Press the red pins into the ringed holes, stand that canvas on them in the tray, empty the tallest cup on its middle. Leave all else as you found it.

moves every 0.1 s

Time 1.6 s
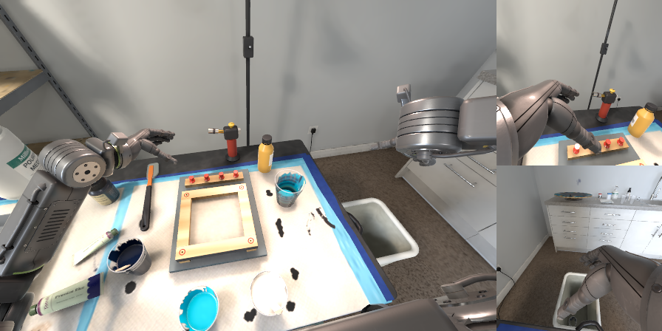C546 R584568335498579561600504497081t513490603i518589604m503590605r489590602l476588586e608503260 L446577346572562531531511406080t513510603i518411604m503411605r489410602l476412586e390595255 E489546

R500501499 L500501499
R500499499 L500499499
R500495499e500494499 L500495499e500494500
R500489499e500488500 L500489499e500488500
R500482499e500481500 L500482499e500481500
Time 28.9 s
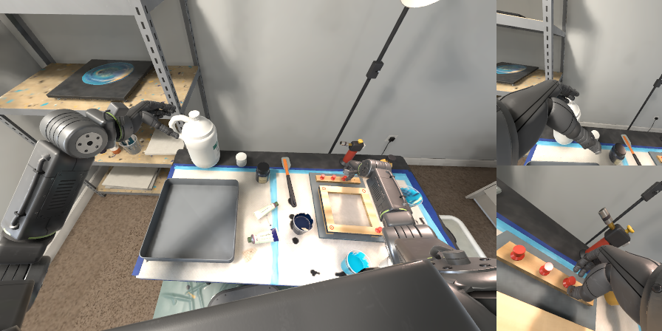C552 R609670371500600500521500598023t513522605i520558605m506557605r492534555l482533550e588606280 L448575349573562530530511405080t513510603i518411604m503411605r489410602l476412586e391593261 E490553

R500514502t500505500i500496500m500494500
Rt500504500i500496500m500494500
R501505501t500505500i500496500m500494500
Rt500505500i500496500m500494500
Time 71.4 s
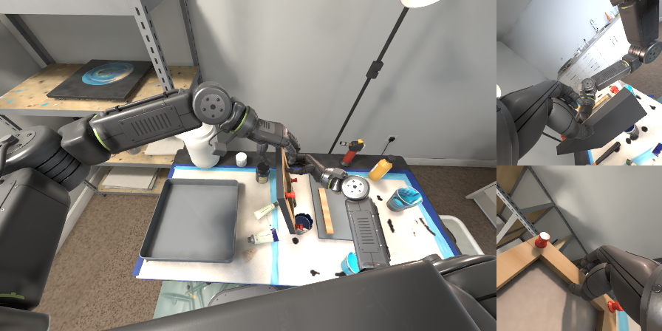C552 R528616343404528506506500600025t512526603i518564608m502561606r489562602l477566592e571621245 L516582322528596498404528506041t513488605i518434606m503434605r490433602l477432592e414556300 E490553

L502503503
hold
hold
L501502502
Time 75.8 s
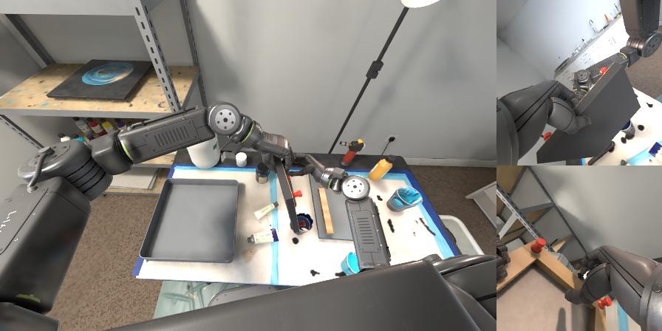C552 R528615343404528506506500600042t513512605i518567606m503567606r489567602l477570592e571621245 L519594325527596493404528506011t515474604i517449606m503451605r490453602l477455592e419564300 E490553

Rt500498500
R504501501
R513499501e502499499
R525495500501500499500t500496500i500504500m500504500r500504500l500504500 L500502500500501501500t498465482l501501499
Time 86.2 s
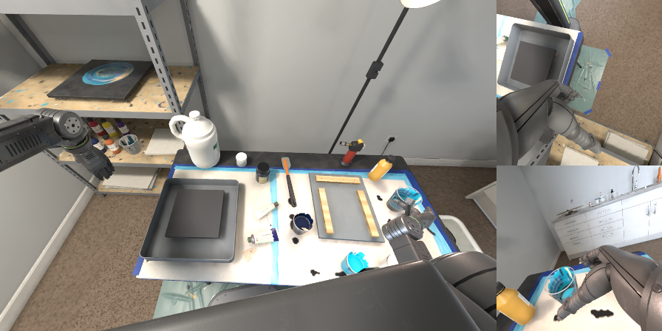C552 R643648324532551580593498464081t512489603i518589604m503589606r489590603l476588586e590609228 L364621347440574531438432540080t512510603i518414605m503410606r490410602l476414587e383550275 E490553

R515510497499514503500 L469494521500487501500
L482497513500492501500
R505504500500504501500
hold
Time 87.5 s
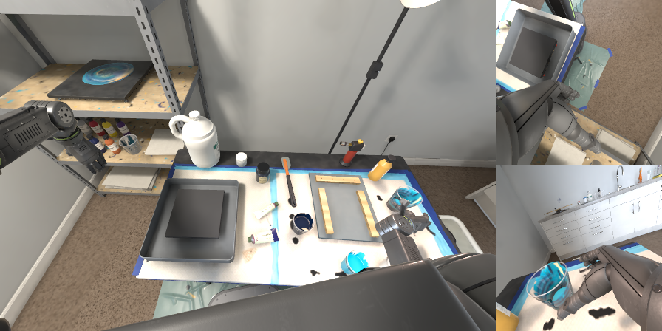C552 R648660326539552576589500455081t512489603i518589604m503589606r489590603l476588586e586614238 L357619350437573526435432534080t512510603i518414605m503410606r490410602l476414587e389553282 E490553

R510531518
R511522521
R512516523
R513511524
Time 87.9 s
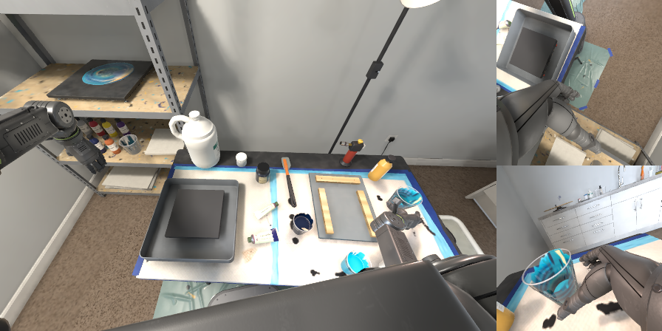C552 R651668332538552576589500455081t512489603i518589604m503589606r489590603l476588586e586615249 L357619350437573526435432534080t512510603i518414605m503410606r490410602l476414587e389553282 E490553

R513508524
R512507523
R510506519
hold
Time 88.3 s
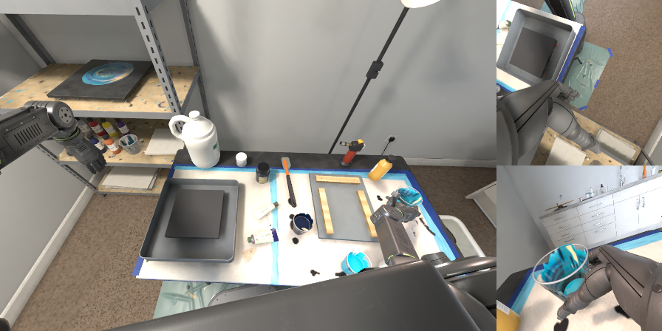C552 R655670339538552576589500455081t512489603i518589604m503589606r489590603l476588586e586614260 L357619350437573526435432534080t512510603i518414605m503410606r490410602l476414587e389553282 E490553

hold
hold
Rt500507501i500495501m500496499r500495500l501497502
hold
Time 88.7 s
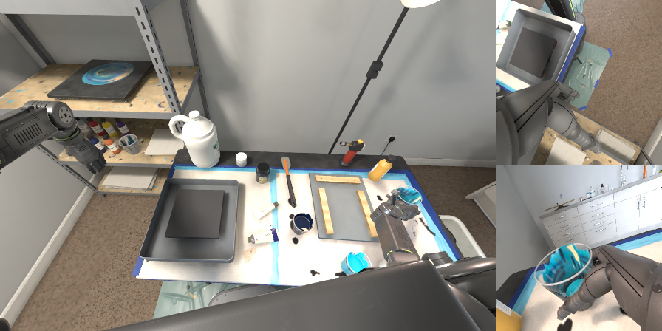C552 R655670340538552576589500455081t512490603i518587605m503588605r489589603l476587586e587614261 L357619350437573526435432534080t512510603i518414605m503410606r490410602l476414587e389553282 E490553

Ri500494501m500496500
Rt500498500i500499500m500494500r500496500l500497502
Rl500496502
Rm500495500r500496500
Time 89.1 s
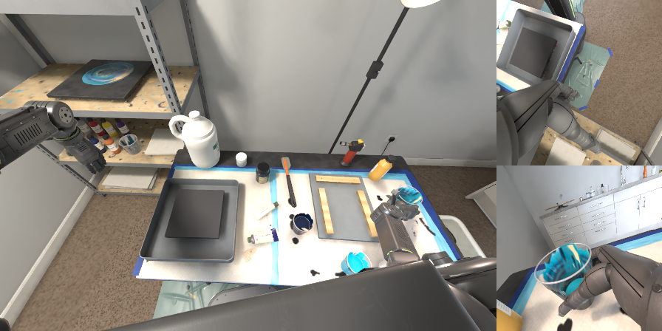C552 R655670340538552576589500455077t513493604i518584605m503581605r489583603l477583588e586614261 L357619350437573526435432534080t512510603i518414605m503410606r490410602l476414587e389553282 E490553

Ri500501500m500495500r500496500l500497501
Rm500495500r500496500l500497501
Rm500495500r500496500
Rm500495500r500496500l500495502
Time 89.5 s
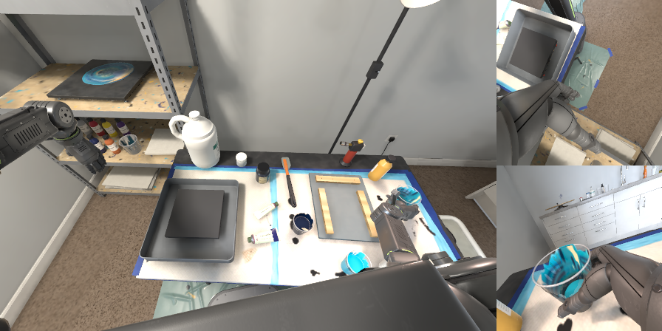C552 R655670340538552576589500455077t512491604i518585605m503576605r489578603l477579590e587614261 L357619350437573526435432534080t512510603i518414605m503410606r490410602l476414587e389553282 E490553

Rm500495500r500496500l500490502
Rm500495500r500496500
Rm500495500r500496500
Rt500506502i500498501m501500500r500498500l500504500
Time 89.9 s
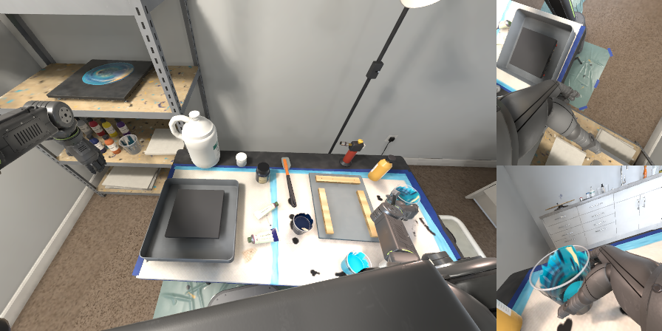C552 R655670340538552576589500455075t512490604i518585605m503571605r489573603l477569592e586614261 L357619350437573526435432534080t512510603i518414605m503410606r490410602l476414587e389553282 E490553

Rt500512503i500495501m501500500
Rt500514503i500494501m500499500
Rt500508501m500496499
Rm500494499
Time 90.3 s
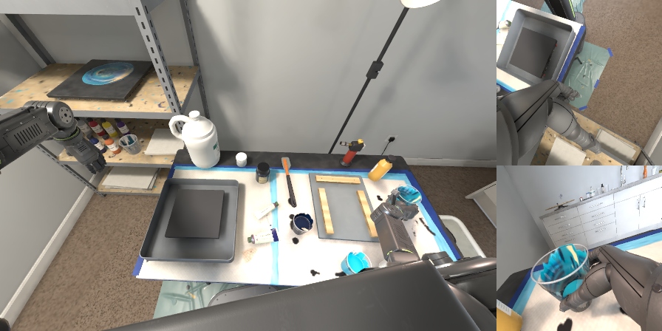C552 R655670340538552576589500455066t513498606i518580606m503574605r489573603l477574592e587614261 L357619350437573526435432534080t512510603i518414605m503410606r490410602l476414587e389553282 E490553

Rt500504501m500493499
hold
Rt500505501
hold
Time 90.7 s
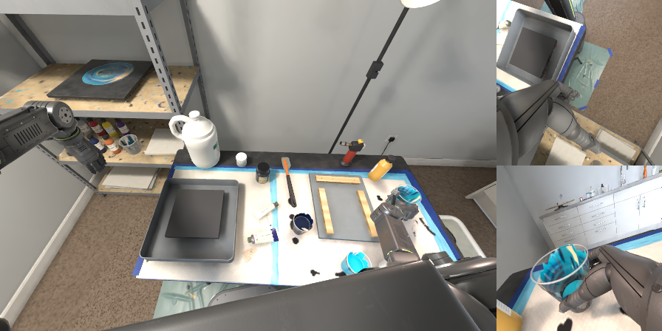C552 R655670340538552576589500455066t513497605i518579606m503573605r489573603l477574592e587614261 L357619350437573526435432534080t512510603i518414605m503410606r490410602l476414587e389553282 E490553

hold
R501499501
R501495502
R501492502
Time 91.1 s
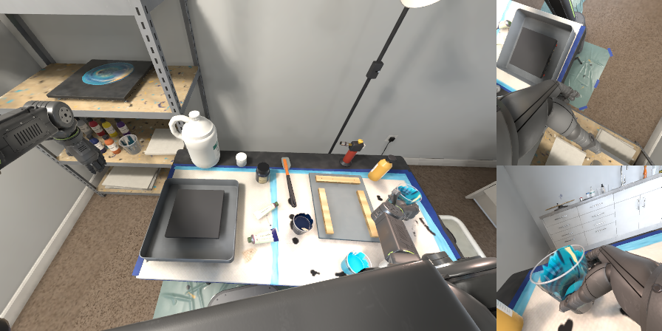C552 R655669340538553576589500455066t513497605i518579606m503573605r489573603l477574592e587614261 L357619350437573526435432534080t512510603i518414605m503410606r490410602l476414587e389553282 E490553

R501492502
R501495501
hold
hold
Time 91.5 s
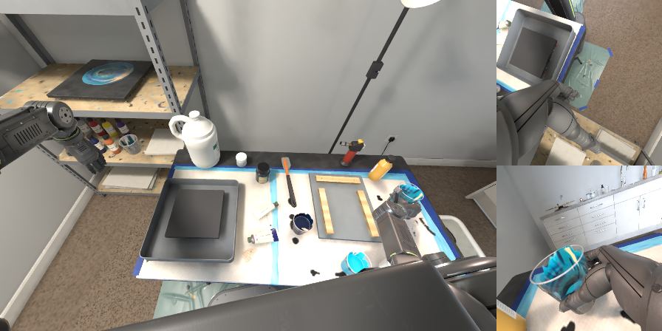C552 R655667340538553576589500455066t513497605i518579606m503573605r489573603l477574592e587614259 L357619350437573526435432534080t512510603i518414605m503410606r490410602l476414587e389553282 E490553

hold
R501493501
R500484501
R497471502500499500500
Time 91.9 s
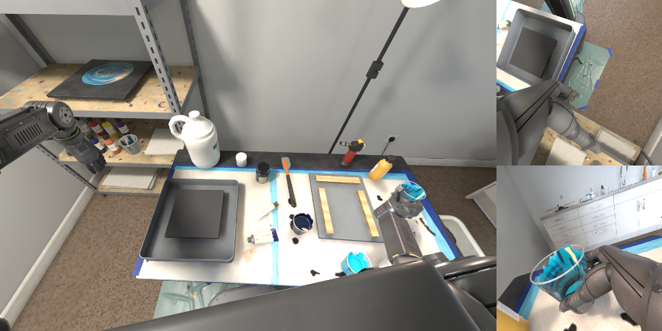C552 R655663340538553576589500455066t513497605i518579606m503573605r489573603l477574592e587614257 L357619350437573526435432534080t512510603i518414605m503410606r490410602l476414587e389553282 E490553

R491465503500497499500
R477465505500493497500
R463471506500489496500t499504500m500495500
R450480507500486495500
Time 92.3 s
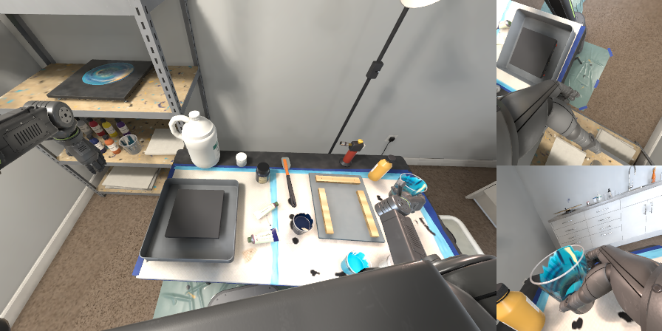C552 R647652341534552579593497462066t512497605i518579606m503573605r489573603l477574592e588614249 L357619350437573526435432534080t512510603i518414605m503410606r490410602l476414587e389553282 E490553

R443488508500483494500e494502472
R439493509500482493500i500499500r500499500
R437495510499481493500t500505501l500499500
R437496509499481493500i500499500m501494500
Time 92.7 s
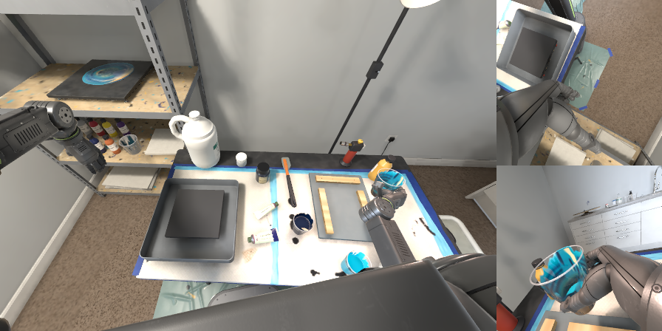C552 R627648344522551584598489481066t512497605i518578606m503572606r489572603l477573592e586614241 L357619350437573526435432534080t512510603i518414605m503410606r490410602l476414587e389553282 E490553

R436497509500481494500
R436498508500481494500
R436497508500481494500m500495499
R437498508499481493500
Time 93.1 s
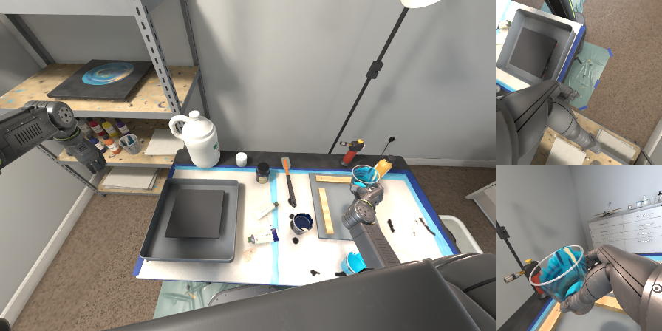C552 R605647346507550586598482502065t512497605i518578606m503572606r489572603l477573592e583615236 L357619350437573526435432534080t512510603i518414605m503410606r490410602l476414587e389553282 E490553

R437498508499481493500
R437498508500480493500
R436499507500480494500
R436500506500480494500
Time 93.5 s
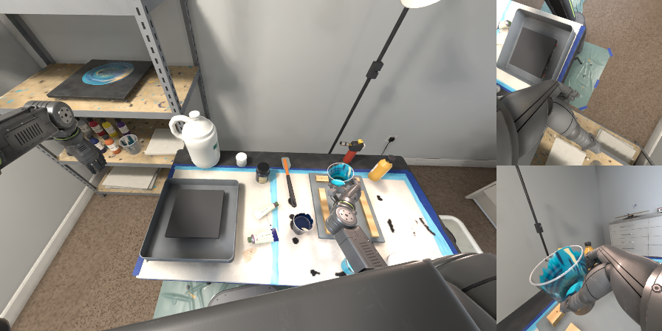C552 R583645348493551586594475523065t512497605i518578606m503572606r489572603l477573592e581616234 L357619350437573526435432534080t512510603i518414605m503410606r490410602l476414587e389553282 E490553

R436500506499481494500
R436500506499481493500
R436500506499481493500
R436501505499481493500
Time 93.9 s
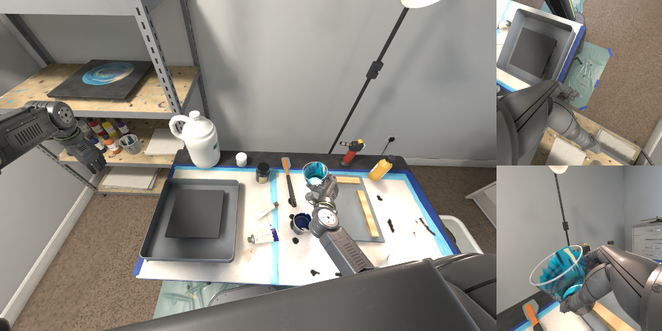C552 R561645349479553582585468542065t512497605i518578606m503572606r489572603l477573592e579617236 L357619350437573526435432534080t512510603i518414605m503410606r490410602l476414587e389553282 E490553

R436501504499480494500
R437502503499480494500
R437502503499481494500t501506501
R436503503500481494500
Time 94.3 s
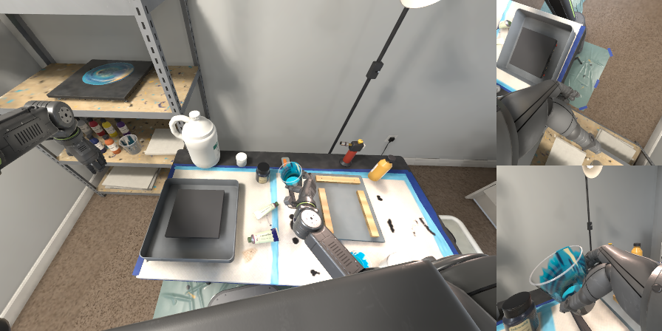C552 R540645350466555576571463559065t512497605i518578606m503572606r489572603l477573592e576619239 L357619350437573526435432534080t512510603i518414605m503410606r490410602l476414587e389553282 E490553

R436503502500481493500
R436503502499480493500
R436504501499480493500
R436505500499481494500
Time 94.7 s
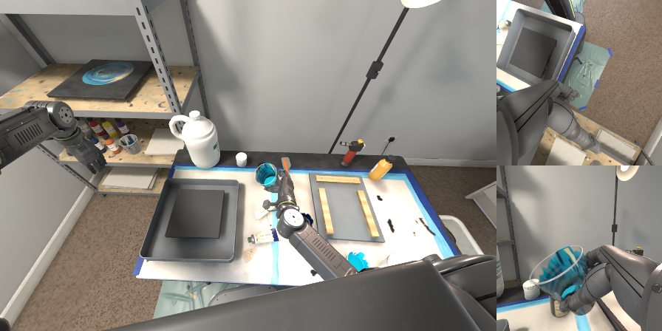C552 R518646350455559567554458573065t513497605i518578606m503572606r489572603l477573592e573621245 L357619350437573526435432534080t512510603i518414605m503410606r490410602l476414587e389553282 E490553

R436505499499481494500
R436505499499481494500
R436505498499481493500
R436506497499481493500
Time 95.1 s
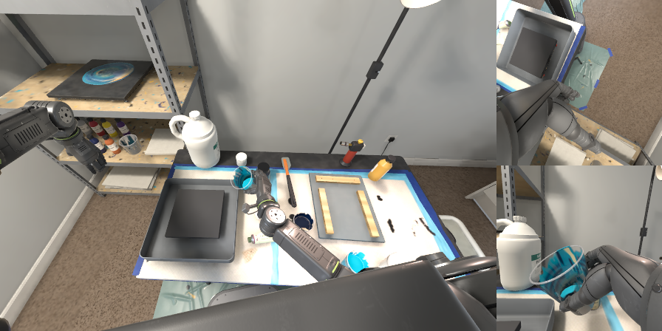C552 R496647348447563556534455583065t513497605i518578606m503572606r489572603l477573592e567622253 L357619350437573526435432534080t512510603i518414605m503410606r490410602l476414587e389553282 E490553

R436507496499481493500
R436507495499481494500
R437508495499481493500
R440507495499482494500
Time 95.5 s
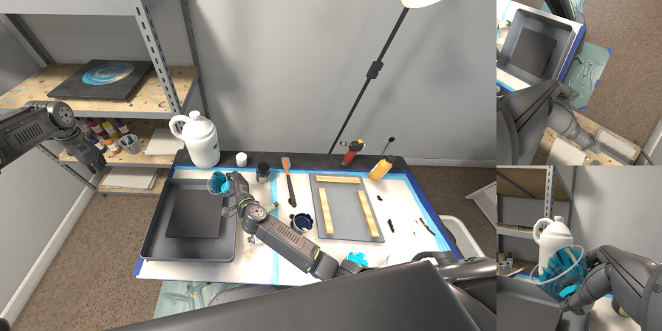C552 R475649346441568544513454588065t513497605i518578606m503572606r489572603l477573592e560623262 L357619350437573526435432534080t512510603i518414605m503410606r490410602l476414587e389553282 E490553

R446507495499483494500t499506501
R456506496499487495500
R468505498499490496500
R481503499499494498500
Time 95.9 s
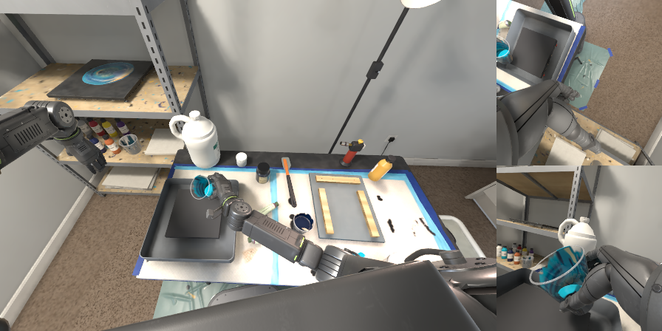C552 R460650344439571535497454589065t512497605i518578606m503572606r489572603l477573592e553622270 L357619350437573526435432534080t512510603i518414605m503410606r490410602l476414587e389553282 E490553

hold
hold
hold
hold
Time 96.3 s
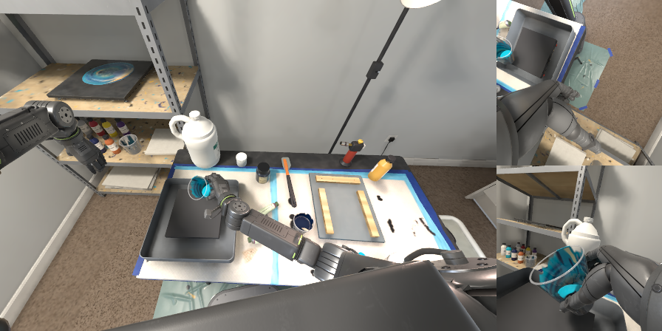C552 R459650344439572534496454589065t512497605i518578606m503572606r489572603l477573592e552621272 L357619350437573526435432534080t512510603i518414605m503410606r490410602l476414587e389553282 E490553

hold
hold
hold
hold
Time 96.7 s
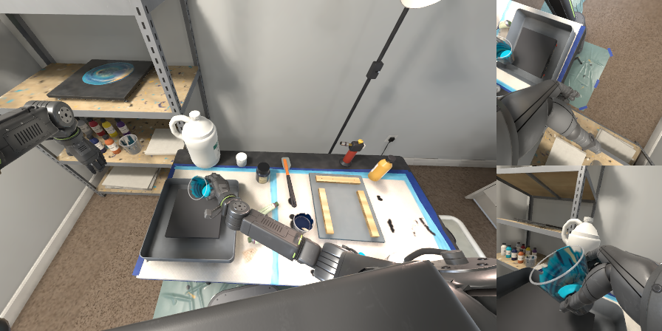C552 R459650344439572534496454589065t512497605i518578606m503572606r489572603l477573592e552621272 L357619350437573526435432534080t512510603i518414605m503410606r490410602l476414587e389553282 E490553

hold
hold
hold
hold
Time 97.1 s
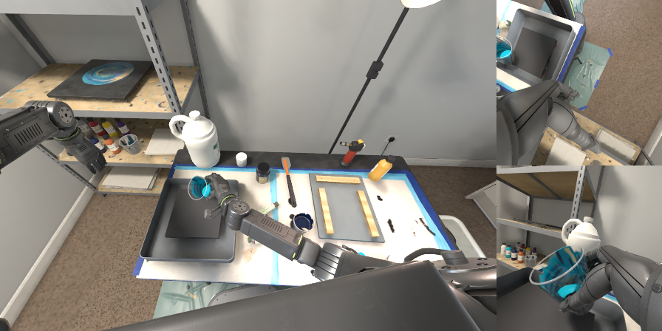C552 R459650344439572534496454589065t512497605i518578606m503572606r489572603l477573592e552621272 L357619350437573526435432534080t512510603i518414605m503410606r490410602l476414587e389553282 E490553

hold
hold
hold
R501501502503499499500
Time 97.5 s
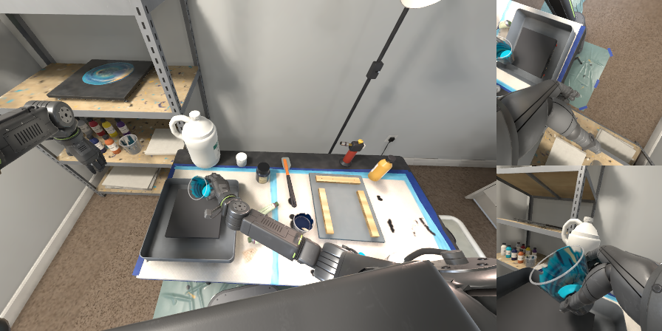C552 R459650344439572534496454589065t512497605i518578606m503572606r489572603l477573592e552621272 L357619350437573526435432534080t512510603i518414605m503410606r490410602l476414587e389553282 E490553

R501501502506497498500
R501501502511495496500
R501501501515493494500
R501500501518492493500e497503491
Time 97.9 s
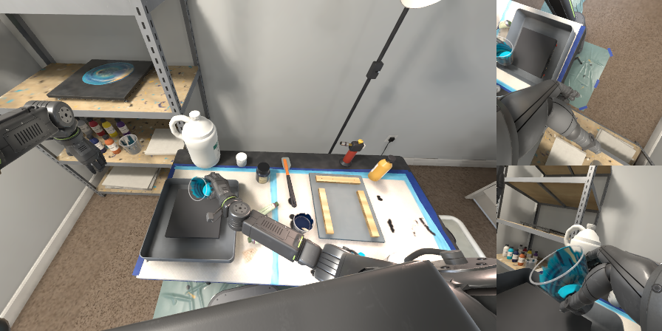C552 R459650344440570540488444582065t512497605i518578606m503572606r489572603l477573592e552621271 L357619350437573526435432534080t512510603i518414605m503410606r490410602l476414587e389553282 E490553

R500501501519492492500
R499502500518493491500
R499504499517494491500
R498506499516495491500
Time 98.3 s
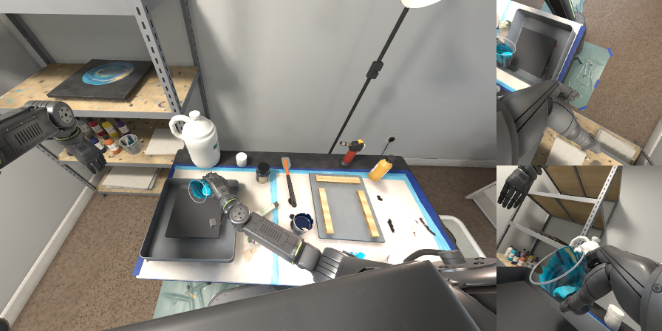C552 R459650344444566549476430567065t512497605i518578606m503572606r489572603l477573592e551622269 L357619350437573526435432534080t512510603i518414605m503410606r490410602l476414587e389553282 E490553

R497506499515496490500
R497507499514497490500
R497507498514497490500
R497507497514497491500
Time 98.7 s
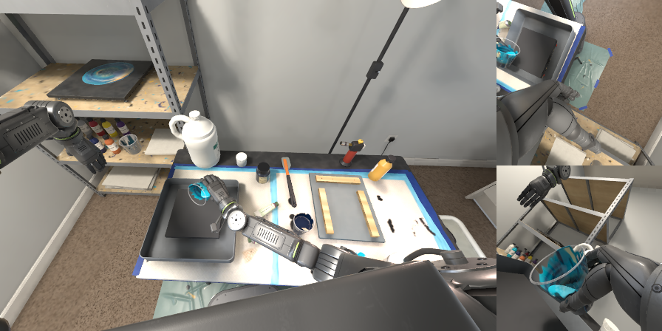C552 R458652344449564558465423553065t512497605i518578606m503572606r489572603l477573592e551621271 L357619350437573526435432534080t512510603i518414605m503410606r490410602l476414587e389553282 E490553

R496507497513497492500
R496508497512497492500
R496507497512498492500
R497506496512498492500
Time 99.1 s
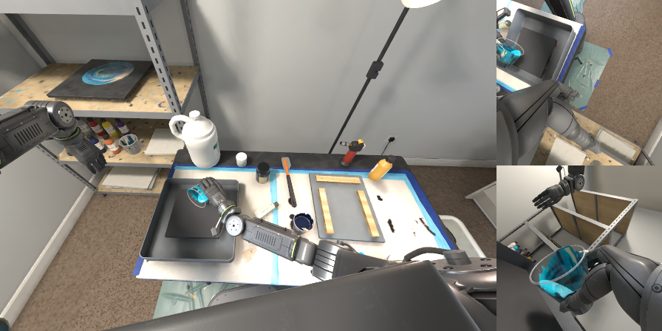C552 R456654343453559566456420541065t512497605i518578606m503572606r489572603l477573592e551621274 L357619350437573526435432534080t512510603i518414605m503410606r490410602l476414587e389553282 E490553

R497504496513498492500
R496500495513497492500
R496497495514497492500
R495495494514497492500
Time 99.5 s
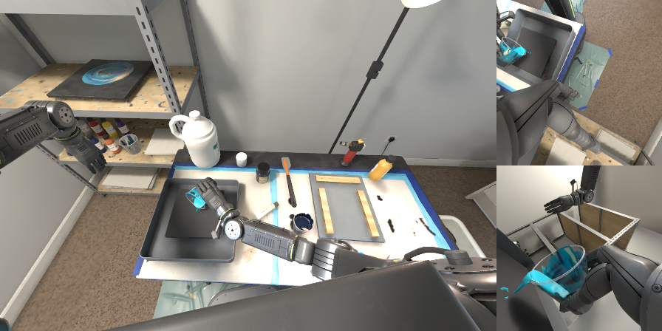C552 R455653341456553573448419527065t512497605i518578606m503572606r489572603l477573592e550620275 L357619350437573526435432534080t512510603i518414605m503410606r490410602l476414587e389553282 E490553

R496495494514498492500
R496494494514498492500
R495494494514497492500
R495493493515497492500
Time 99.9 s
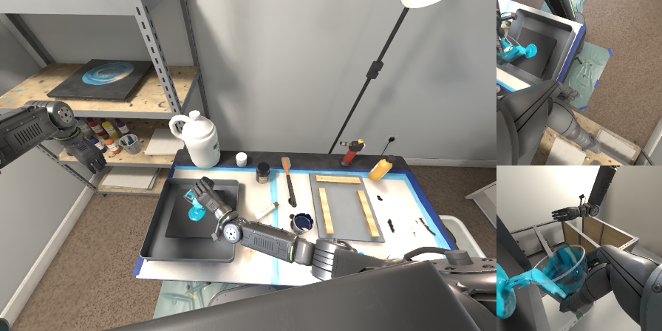C552 R453650339459544580440421512065t512497605i518578606m503572606r489572603l477573592e550620275 L357619350437573526435432534080t512510603i518414605m503410606r490410602l476414587e389553282 E490553

R495491493517497492500
R495489491518497491500
R494488490519496490500
R494487490519496490500
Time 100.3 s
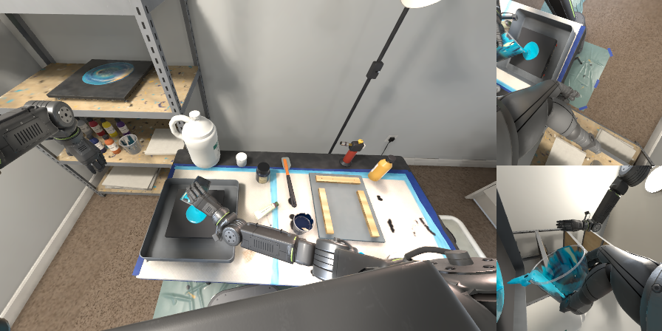C552 R451646336460531586431428494065t512497605i518578606m503572606r489572603l477573592e550620275 L357619350437573526435432534080t512510603i518414605m503410606r490410602l476414587e389553282 E490553

R495487490519497491500
R496490492516497493500e501498504
R497493494512498494500e501498504
R499496497507499497500
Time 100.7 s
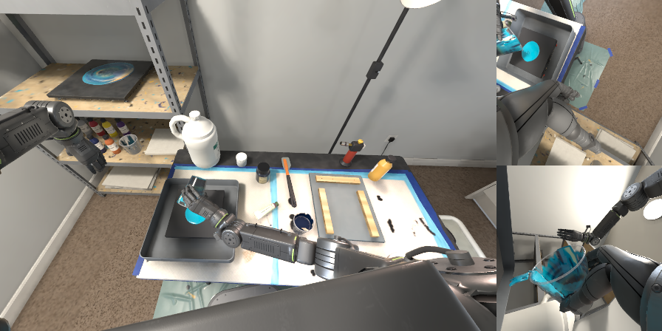C552 R450642333459519589426436480065t512497605i518578606m503572606r489572603l477573592e551620276 L357619350437573526435432534080t512510603i518414605m503410606r490410602l476414587e389553282 E490553

R500499500504499498500
hold
hold
hold
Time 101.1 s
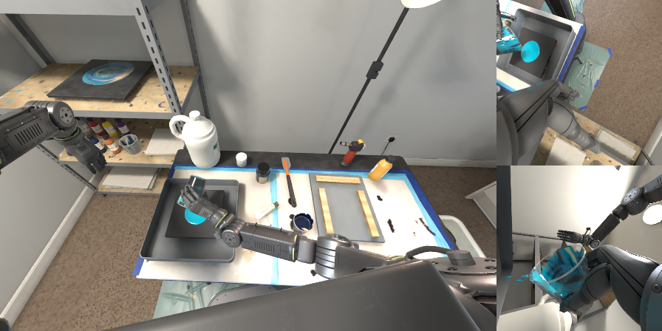C552 R449641333459517589425437477065t512497605i518578606m503572606r489572603l477573592e552619277 L357619350437573526435432534080t512510603i518414605m503410606r490410602l476414587e389553282 E490553

hold
hold
hold
hold
